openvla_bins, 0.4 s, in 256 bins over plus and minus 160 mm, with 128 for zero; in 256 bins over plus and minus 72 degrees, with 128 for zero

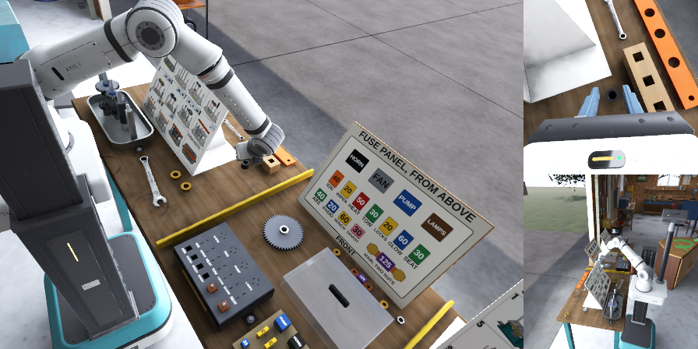R -52 -61 1065, -31 16 94, 92 -18 34, 41. Base. Camera 774, 13 -69 -71

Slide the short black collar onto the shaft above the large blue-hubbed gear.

126 142 142 128 128 128 94 128 128 128
